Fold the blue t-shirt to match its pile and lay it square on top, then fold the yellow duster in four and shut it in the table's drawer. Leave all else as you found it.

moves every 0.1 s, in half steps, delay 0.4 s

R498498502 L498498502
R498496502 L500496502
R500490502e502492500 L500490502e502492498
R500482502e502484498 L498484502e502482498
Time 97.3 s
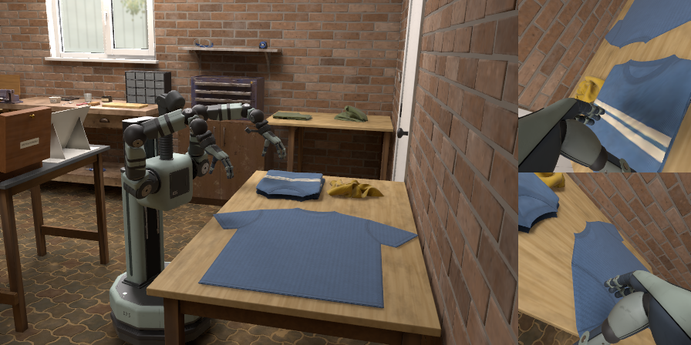C515 R466625698500600501586501450080t513490603i518589604m503590605r489590602e381590708 L520628792499600500413500550080t513510603i518411604m503411605r489410602e431583815

R498474502e502476498 L498476502e502474498
R498468502e502468498 L498468502e502468498
R498460502e502460500 L500458502e502462498
R500452502e504456503 L500452502e504458501
R500446502e505454507 L500448502e503456505
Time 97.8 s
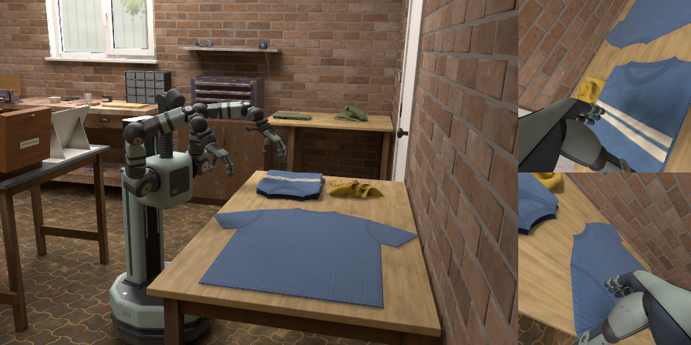C515 R466622698500600501586501450080t513490603i518589604m503590605r489590602e382588708 L520626793499600500413499550080t513510603i518411604m503411605r489410602e431581815

R498448502e503456505 L498450502e503456505
R498456502e502460500 L498456502e502458500
R500460502e502460498 L498458502e502460498
R500460502e502460498 L500458502e502460498
R498458502e502460500 L500458502e502460498
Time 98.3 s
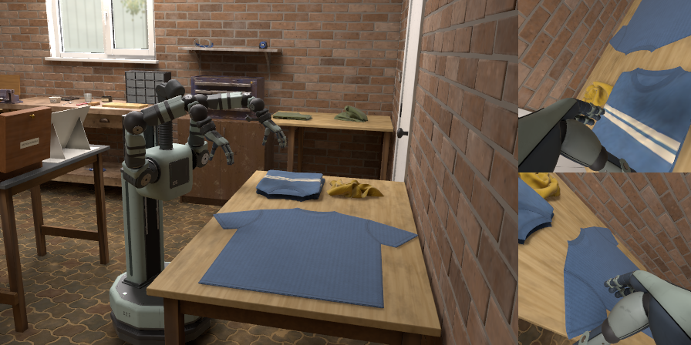C515 R466610698500600501586501450080t513490603i518589604m503590605r489590602e382577709 L520613792499600500413500550080t513510603i518411604m503410605r489410602e432570815

R498460502e502460500 L498460502e502460498
R498456502e502460500 L498458502e502460500
R498458502e502460500 L498460502e502460500
R500458502e504460501 L500458502e504460501
R500458502e504460501 L500458502e504460499
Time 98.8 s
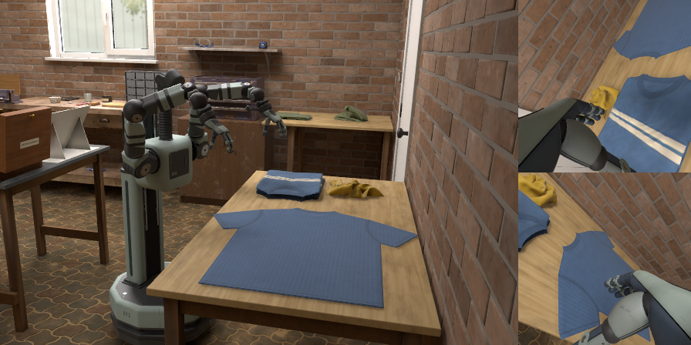C515 R466599698500600501586501450080t513490603i518589604m503590605r489590602e382566709 L520602793499600500413500550080t513510603i518411604m503411605r489410602e432559816

R500460502e502460498 L498460502e502460498
R498458502e502460498 L498458502e502458498
R498458502e502460498 L498458502e502460498
R498460502e502460498 L498460502e502460498
R498458502e502460500 L500458502e504460501
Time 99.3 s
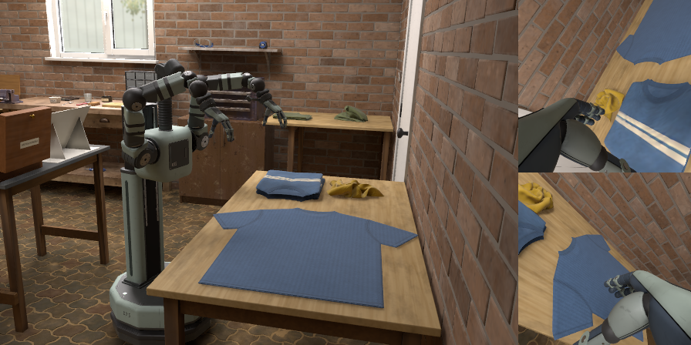C515 R467587698500600501586501450080t513490603i518589604m503590605r489590602e382555709 L520591793499600500413500550080t513510603i518411604m503411605r489410602e432548816

R498458502e502460500 L500458502e504460501
R500458502e502460500 L498460502e502460498
R500458502e502460498 L498458502e502460498
R498458502e502460498 L498458502e502460498
R498458502e502460500 L498458502e504460501
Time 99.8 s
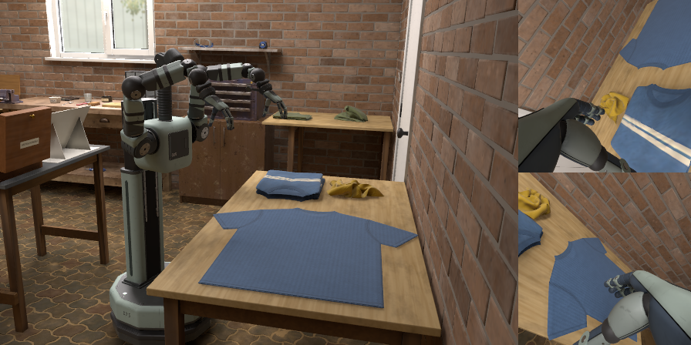C515 R466576698500600501586501450080t513490603i518589604m503590605r489590602e382544709 L520580792499600500413500550080t513510603i518411604m503411605r489410602e432537816

R497458504e502460500 L500460502e504460501
R497460504e502460498 L500460502e504460499
R500460502e502460498 L498460502e502460498
R500458502e504460501 L498458502e502460498
R498458502e504460501 L498458502e502460500
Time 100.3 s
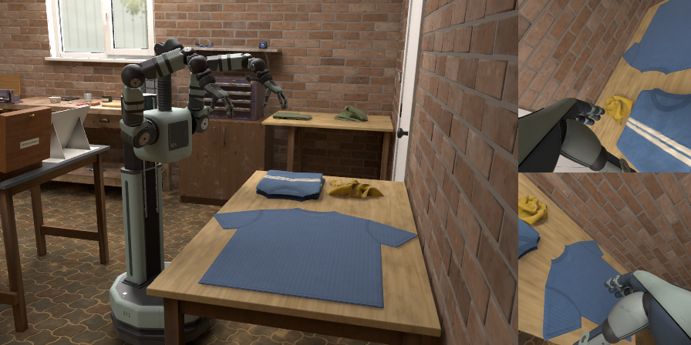C515 R466565697500600501586501450080t513490603i518589604m503590605r489590602e382532709 L520568792499600500413500550080t513510603i518411604m503410605r489410602e432525816

R498462502e502462498 L497462504e502460498
R498468502e501464494 L497468504e503462494
R498478502e501472494 L500478502e503470494
R498486502e501484496 L500486502e503482496
hold
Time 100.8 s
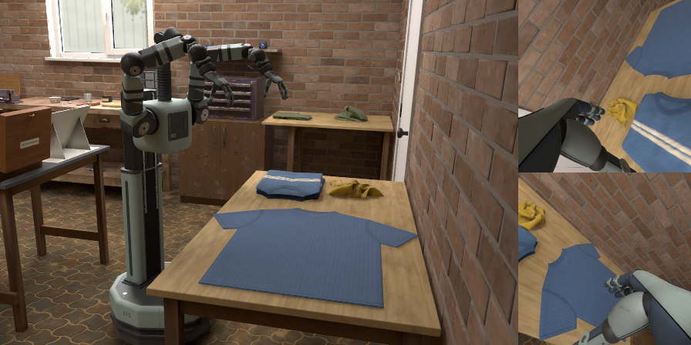C515 R466554698500600501586501450080t513490603i518589604m503590605r489590602e382521709 L520558792499600500413500550080t513510603i518411604m503410605r489410602e431514816

hold
L498498502
hold
hold
hold
B501496501
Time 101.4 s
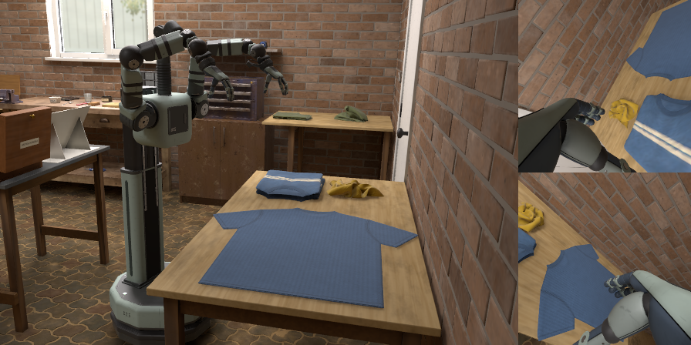C515 R466550698500600501586501450080t513490603i518589604m503590605r489590602e381515708 L520554792499600500413500550080t513510603i518411604m503411605r489410602e431508815

B504489503
B507482506
B510476508
B512469509
B514463511
B516457513
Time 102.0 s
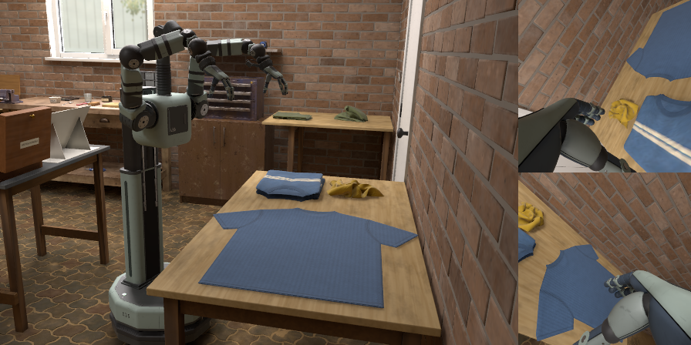C515 R467550696500600500587500450080t513490603i518589604m503590605r489590602e381515706 L520554791499600499413500549080t513510603i518411604m503411605r489410602e431508813

B519452515
B521448516
B522445517
B523441518
R498498500 B524438519
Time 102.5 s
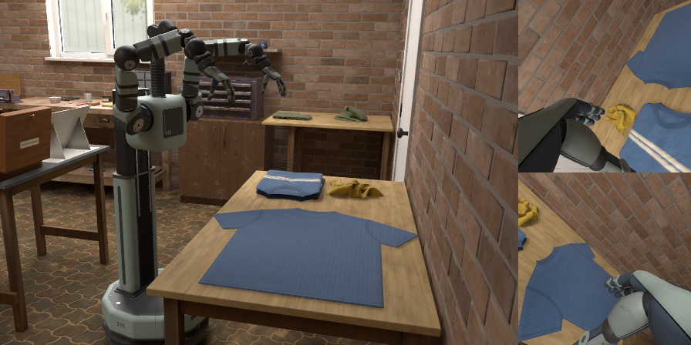C515 R468550678500600500589501454080t513490603i518589604m503590605r489590602e382515687 L517554776499600500411500546080t513510603i518411604m503411605r489410602e428508796

B525436519
B526434520
B526434520
B525435520
B525436520
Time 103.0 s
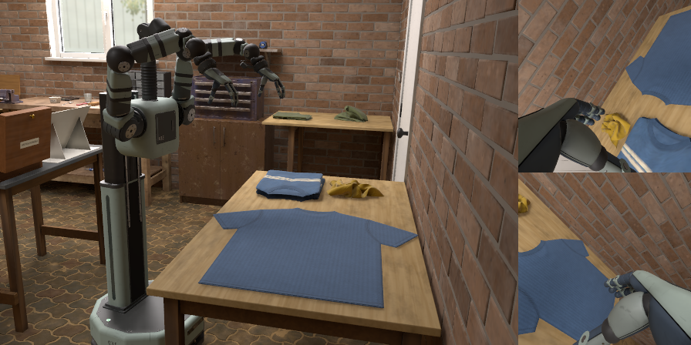C515 R472550650499600501592501460080t513490603i518589604m503590605r489590602e386515654 L514554751499600500408500539080t513510603i518411604m503411605r489410602e424508766

B525437520
B524440518
B522444517
B520448516
B519452515
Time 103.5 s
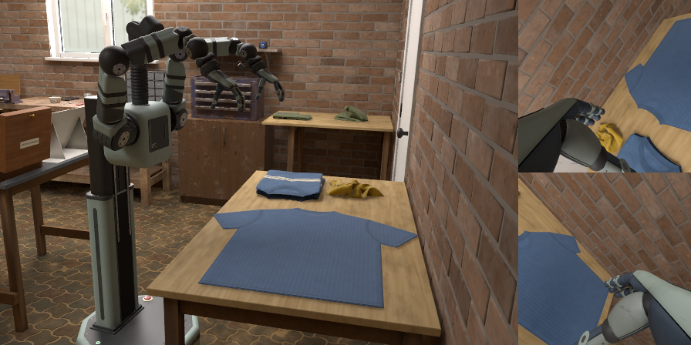C515 R478550619499600501594501467080t513490603i518589604m503590605r489590602e392515617 L513553722499600500405500532080t513510603i518411604m503411605r489410602e422508731

B517456513
B515462511
B512468510
B510474508
B507481506
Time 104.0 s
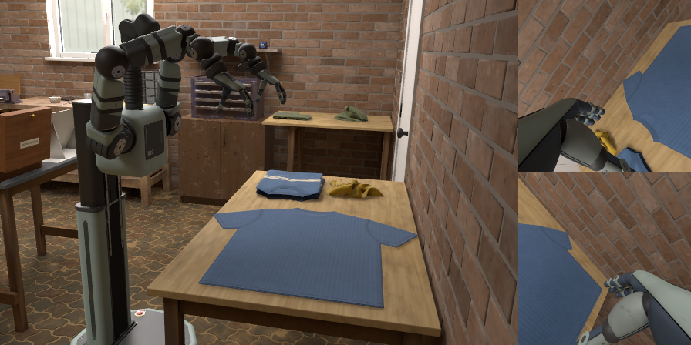C515 R485550594499600501596501473080t513490603i518589604m503590605r489590602e400515586 L513553699500600500404500526080t513510603i518411604m503411605r489410602e422508701

B504489503
B502495502
hold
hold
hold
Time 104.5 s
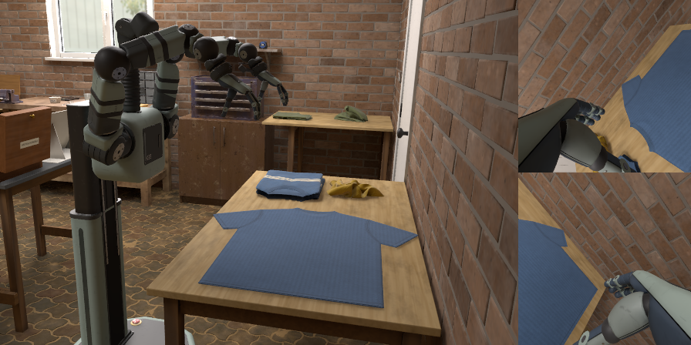C515 R490550582499600501597501476080t513490603i518589604m503590605r489590602e405515569 L514553688499600500403499523080t513510603i518411604m503411605r489410602e423508685

hold
hold
L500504498
L507514497496496501500
R497498504 L514532490493492503500e516502503
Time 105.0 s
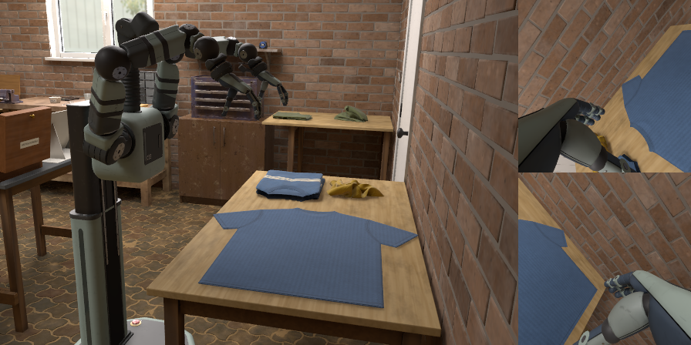C515 R490550582499600500597501476080t513490603i518589604m503590605r489590602e405515568 L514553688499600500403500523080t513510603i518411604m503411605r489410602e423508684

L524552482489488504500e524504505
L529572475487484506500e532506504
L530592471486480510500e538508505
L524608468488476510500e542512504
L516622469490474510500e546516505
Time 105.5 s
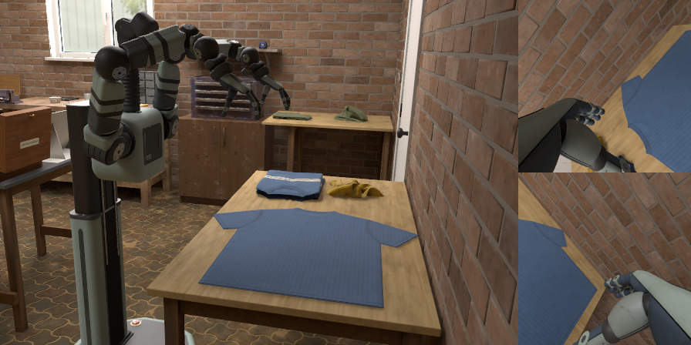C515 R490550582499600501597501476080t513490603i518589604m503590605r489590602e405515568 L517559686498600496402499519080t513510603i518411604m503410605r489410602e425508684

L502632468494474511500e550518504
L488638469496474511500e552520504
L471640472500474508500e554524504
L456634477507476507500e554528506
L445620481511482506500e552530506
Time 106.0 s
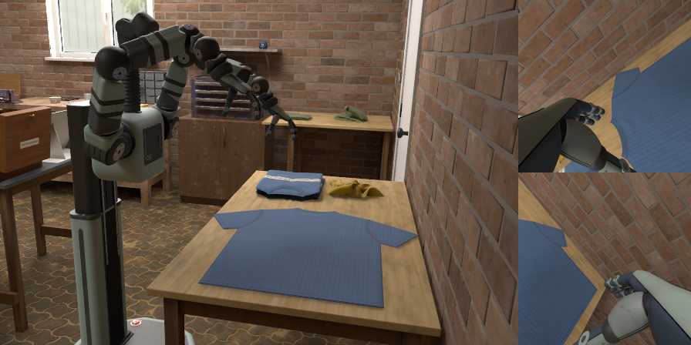C515 R490550582499600501597501476080t513490603i518589604m503590605r489590602e405515568 L523587677491598484400490499080t513510603i518411604m503410605r489410602e435511686

L436604486514488503500e551532508
L431584489515492499500e548532507
L433562489513498494500e544532506
L437546490512502492500e541532508
L445530489510506492500e537530507
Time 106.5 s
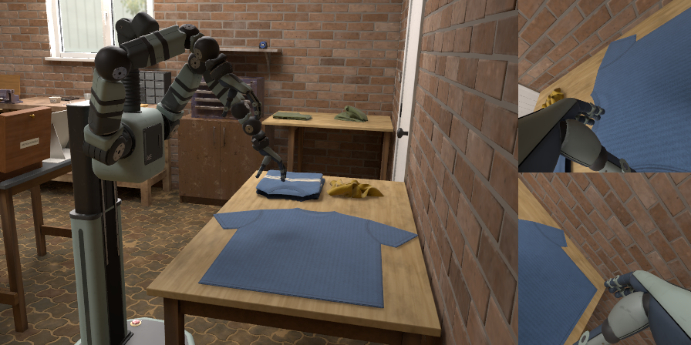C515 R490550582499600501597501476080t513490603i518589604m503590605r489590602e405515568 L512623670486598487404483478080t513510603i518411604m503410605r489410602e448517687

L455516489508510491500e531528508
L463506489506510491500e527526507
L471500490504510491500e523522507
L479496492502510490500e517518505
L485494495501508494500e511514504
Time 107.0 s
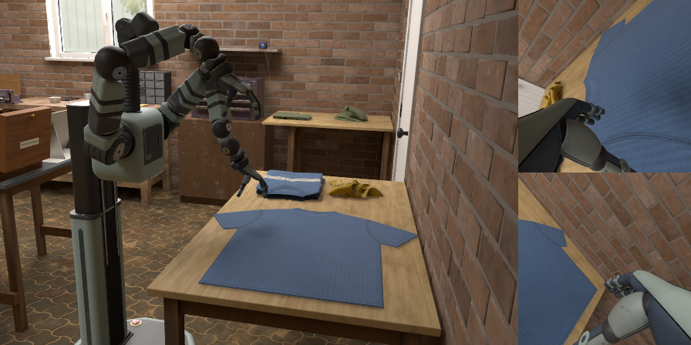C515 R490550582499600501597501476080t513490603i518589604m503590605r489590602e405515568 L496637667492600497403491478080t513510603i518411604m503410605r489410602e459525690

L491496496501504496500e509508504
L496498499500502498500
hold
L498498502
hold
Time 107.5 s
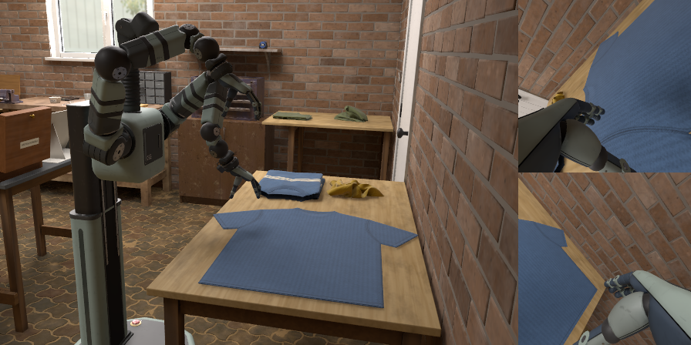C515 R490550582499600501597501476080t513490603i518589604m503590605r489590602e405515568 L491636664499600500401499487080t513510603i518411604m503410605r489410602e464530691

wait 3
L497498504
hold
hold
R495516495t500501500i500499500m500499500r500499500 L496500501r500501500
R493534484t500504501i500498501r500498500 L493500503t500499500i500501500m500501500r500502500
R490546476t500512503i500493502m500495500 L491500502t500496501i500502501
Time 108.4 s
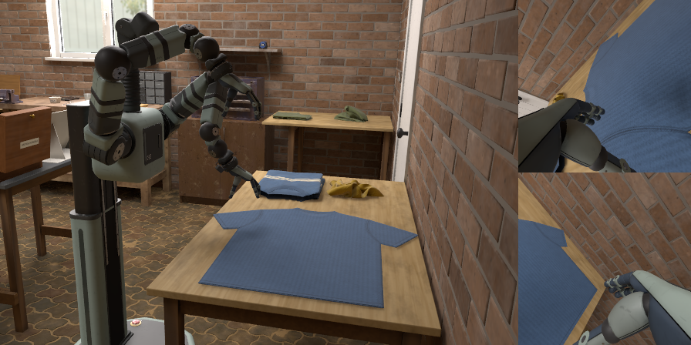C515 R490550582499600501597501476080t513490603i518589604m503590605r489590602e405515568 L490636664500600500401500487080t513510603i518411604m503410605r489410602e465530691

R489552473t500502501i500498501m500497500r500497500 L490500500t500499500i500501500
R487560471m500498500r500498500 L489502502t500499500i500501500m500502500r500501500
R485564471t500498499i500500499m500499500 L489502504t500499501i500502501r500502500
R486570469498498500500t500501500i500499500r500498500 L487504504m500503500r500502500
R486574467t500510502i500496501m500497500r500496500 L487506504t500497501i500504501m500502500
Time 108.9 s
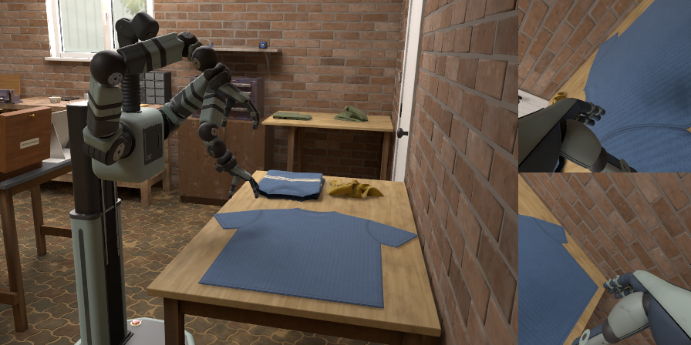C515 R489558578499600500597501476076t513496605i518585606m503586605r490588602e404518563 L489636665500600500401500487080t513508604i518412605m503411605r490412602e465530691

R484578466t500502500i500498500r500498500 L487506504i500502500m500501500r500503500
R484582466500500498500t500503500i500498500m500499500r500496500 L485508503t500492501i500502500m500501500r500504500
R484584466t500512501i500493501m500496501r500496500e491556453 L485510503t500499500i500499500m500502500r500501500
R484586468500498500500t500498499i500500499m500497500r500498500 L485510503t500497500i500503500m500505500r500503500
R483588470t500499499i500498499m500495500r500496500 L485512505i500504500m500505500r500504500
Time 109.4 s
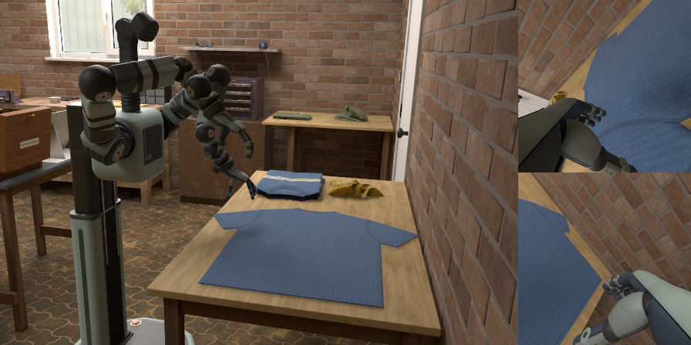C515 R485577569499600500597501477071t513499606i518583606m503584605r490583602e400527550 L486637665500600500401500487078t513506604i518416606m503414605r490414602e464530689

R483588472i500499499m500496499r500495500 L485514505t500497499m500505500r500505500
R483586474t500501499i500496500m500495500r500495500 L485514505t500497499i500503499m500505500r500504500
R485586475t500503500i500495500m500495500r500495500 L485514505t500497500i500503500m500505500r500504500
R486584477t500504500i500495500m500495500 L483516503t500496500i500504500m500504500r500504500
R485582481t500504500i500495500m500495500r500496500 L483516503t500491500i500504500r500505500
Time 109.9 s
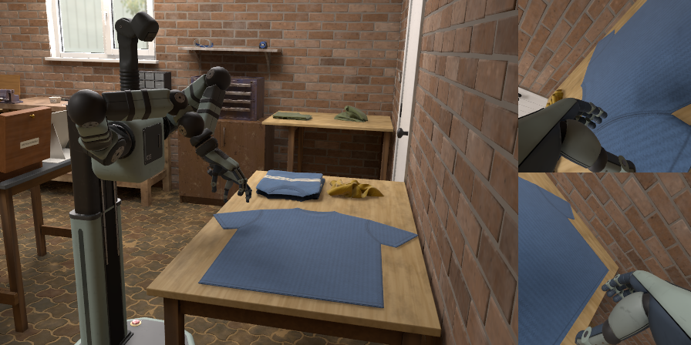C515 R481601560500600500598500478064t513502605i518579605m503579605r490578602e397541539 L483640665500600500401500487068t513501605i518420606m503419605r490420602e464532685

R485580483t500504500i500496500m500496500r500497500 L485516503t500480499i500510500m500504500
R487576485t500504500i500496500m500496500r500496500 L487516504t500499500i500501500m500503500
R488572488t500504500i500497500m500497500 L485520503t500502500i500502500m500504500r500503500
R488568489t500504500i500496500m500496500r500496500 L485520503t500498500i500503500m500502500r500505500
R487564491t500504500e495534493 L487522504t500487499i500508500m500503500r500504500
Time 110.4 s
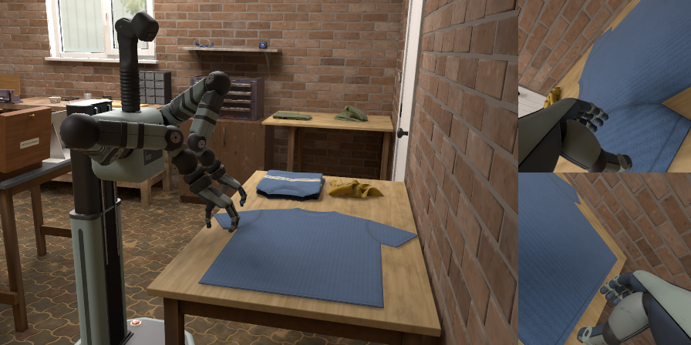C515 R477625553500600500598500478053t513506605i518571605m504571605r490572602e394554533 L479645666500600500401500487054t513492604i517426605m504425605r490426602e465536679

R489558492t500506500i500496500r500497500e497536493 L489522504t500499500i500501500r500502500
R491550494t501517497i500490499m500495499r500498500e501524496 L489522502t500503500i500502500m500505500r500502500e511532486
R491544496t500501500i500498500m500497500r500497500 L491520502t500504500i500502500m500501500e514534492
R492538498t500501500i500499500m500499500 L491518502m500504500r500503500e508528491
R494530499t499495501i500503501 L493514503t500496500m500501500e500520488
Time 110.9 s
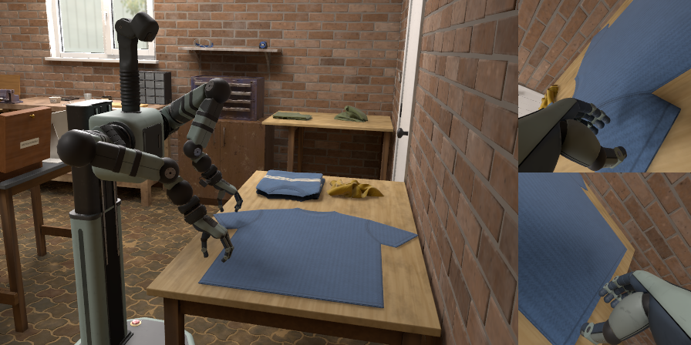C515 R474644549499600500598501478042t513512605i518566605m504566605r490567602e392564530 L475651666500600500401500487037t513482604i517434606m504430605r490432602e465541673

R496516501 L493508503t499500500r500501500e500512492
Rt500498500i500501500 Lt500501500m500501500e500506498
hold
R498498502 L500498502t500501500
hold
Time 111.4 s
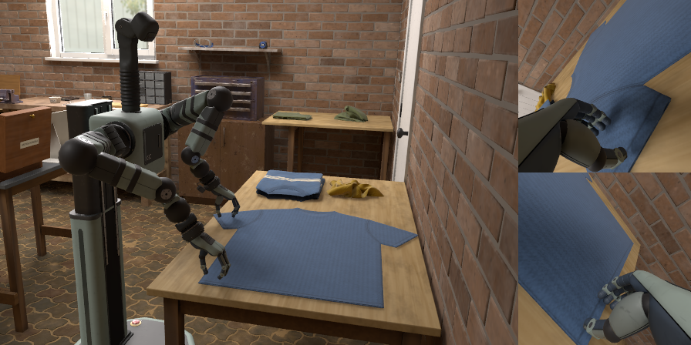C515 R472655548499600500598501478033t513517604i518563606m504564605r490563602e393569529 L473655666500600500401500487037t513484604i517435606m504434605r490435602e467548670

hold
R500500502 L500502502
R499502504 L500504502
R499504504 L498504502
R498506502 L497504504
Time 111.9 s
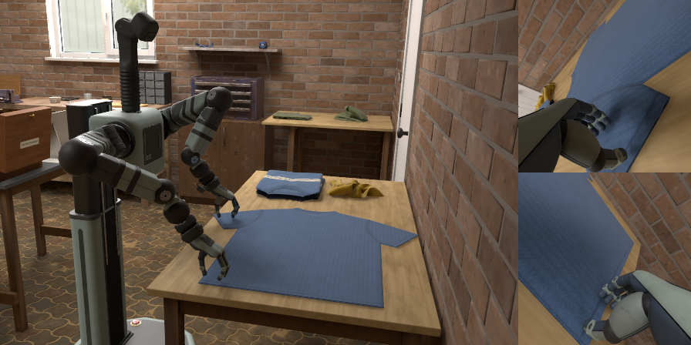C515 R472656548500600500598500478035t513516604i518563605m504564605r490563602e393569529 L473655666500600500401500487038t513486604i517435606m504435605r490435602e467549669

R498506502 L497504504
R500504502 L498504502
R500504502 L498504502
R498504502 L500504502
R498504502 L500504502
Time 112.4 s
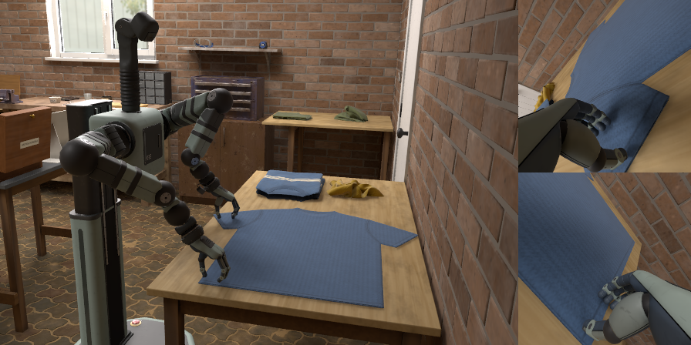C515 R472657548500600500598500478035t513516604i518563605m504564605r490563602e394569529 L473657666500600500401500487038t513486604i517435606m504435605r490435602e467550669

R500506502 L498504502
R500506502 L498504502
R498506502 L500504502
L500506502
R498506502500500500500m500500501
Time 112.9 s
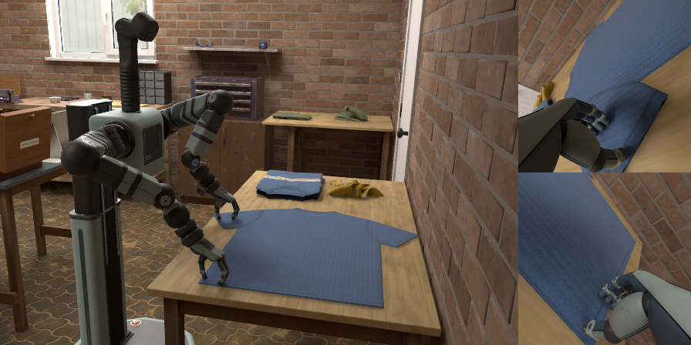C515 R472659548500600500598500478035t513516604i518563605m504564605r490563602e394570529 L473658666499600500401499487038t513486604i517435606m504435605r490435602e468551668

hold
hold
Ri500501500
L498504502m499500500
Rt500501500i500502500
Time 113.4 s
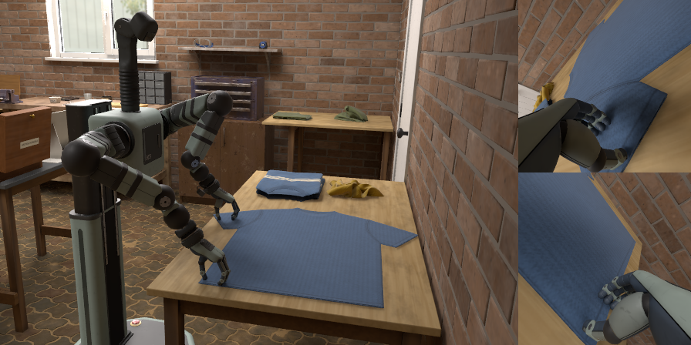C515 R472659548501600500598499478035t512515604i517562605m504563605r490563602e395570529 L473658666500600500401500488038t513486604i517436605m504435605r490435602e468552668

hold
Li501499499
R496504501
Ri501502501 Li501499500
R498504502t500503500i500499500m500499500r500498500 L500504502500498498500t500498500i500502500m500502500r500502500
R500504502t501507500i500497500m500498500r500495500 L499504504501498496500t501492499i499504500r500506500
Rt501516497i500491499m500495499r500494500 L501504504501500494500t502481497i499509499m501505499
R502504502t502526492i500485497m500492498 L504504503t503470491i499515497m501508498
Rt503528489i499483495m500490497r500496500 Lt503470489i500517496m500510498r500504500
R500504502t502516493i499488496m500492498r500495500 L504502503t502482493m500509499r500505500
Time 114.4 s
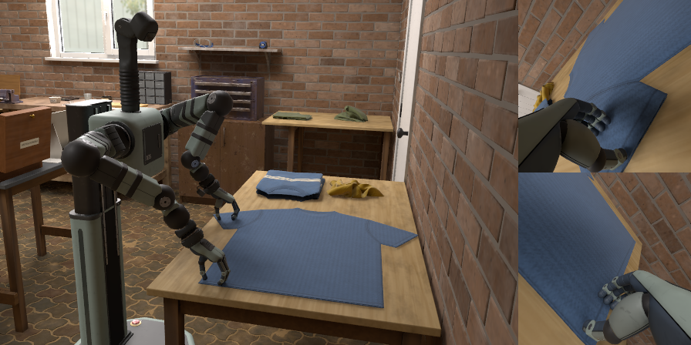C515 R472659548501600500598499478035t512515604i518563605m503563605r490563602e395570529 L473658666500600500401500487038t512486604i518436605m503436605r490435602e468552668

R500502500t500505499i500494498r500495500 L502500502t500494498i500508498r500506500
R500504500t500501501i500496500m500497501r500496500 L502502502t499499501i499507499r500506500
Rt500501501r500497500 L502504502t499502502i499505499m500502500r500505500
R500504500t500500501r500497500 L504504503t499505503i500503500m500501501r500504500
R502506500m500497500r500496500 L504504503m500501501r500503500
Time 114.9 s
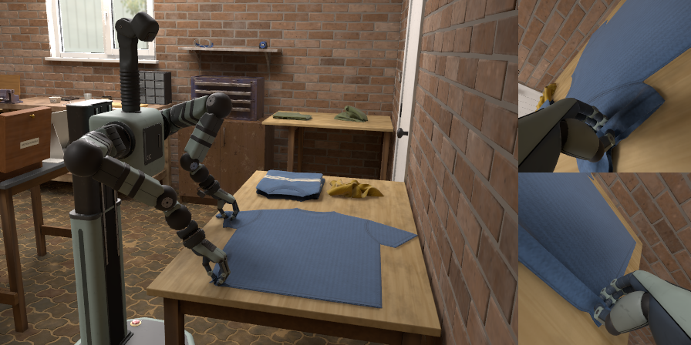C515 R473660548500600500598500478001t514539599i517551603m503553603r490555602e396570530 L475659666503600501401503487000t515460598i518448603m503446603r490443602e467553666

R502506500t500499501i500498500m500498500 L504504503t499503502
Rt500504499i500497500m500498500 L504504503t500498500i500502500m500501501r500502500
R500506500t500506498i500496499m500498500r500498500 L504504503t500495498i500503499m500501500r500502500
R502506500t501512495i500493498m500496499 L504504503t501490496i500506498m500503499
R502506500t502516493i500491497m500495499 L504504503t501486494i500509497m500504499r500502500
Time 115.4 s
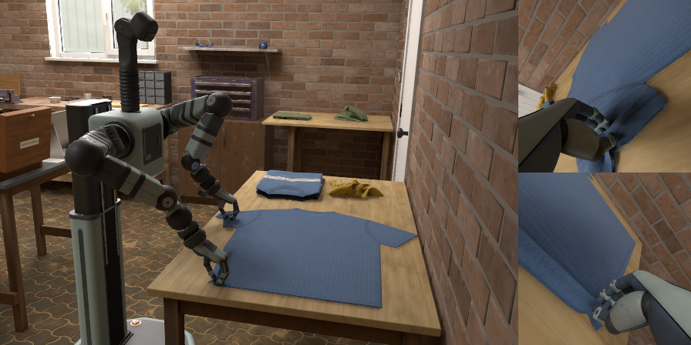C515 R474660548501600500598499478001t514535602i517548603m503550604r490549602e397569530 L475659666503600501401503487002t514465601i517451604m504450604r490450602e467553667

R502506500t502522489i500488495m500494498 L506504503t502480489i499513495m500506498
R502504500t503524487i499486494m501493497r500499500 L506504503t502477487i499514494
R502504500t503525487m501493497r500498500 L506504503t503476487i499515494m500506498r500501500
R502506500t503525486i499485493m501492497
L504504503i500516493m501506497r500501500
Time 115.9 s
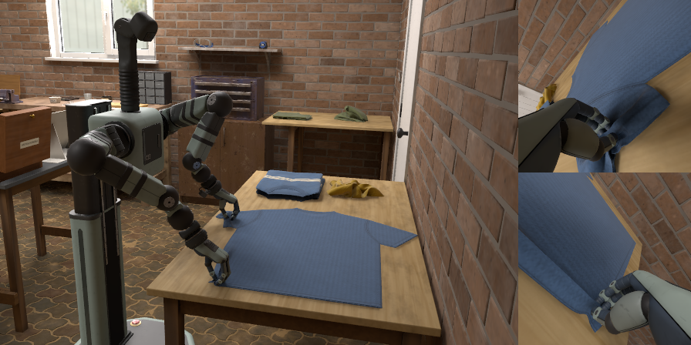C515 R475659547501600500598499478000t514534602i517547604m503548604r490546602e398569530 L476659667503600501401503487000t514465602i518452604m504452603r490453602e468553668

R500504500i503484493 Lt503475486i500517493m501506497r500502500
Rt504525486r500499500
Li494514494m500507497
Rt504526486 Lm500508497r500501500
hold
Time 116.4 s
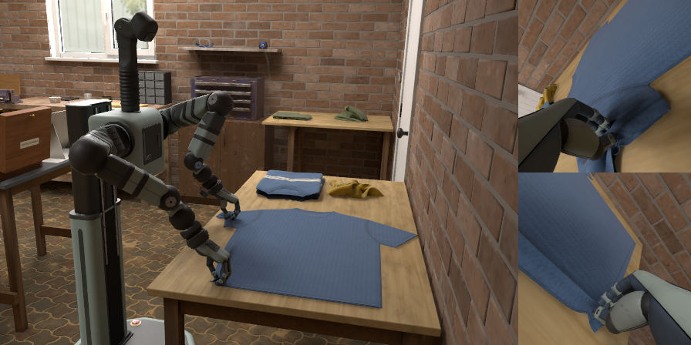C515 R476659547501600500598499478000t512535602i514547604m504547604r490544602e399569530 L477659667503600501401503487000t514464602i518452604m503454604r490455602e469552669

Ri502483493m500492496 Li498515493
hold
R498506500 Lr500501500
Rr500499500 Lt505478487i495513494
Rm500491496 Li494512494m500509496
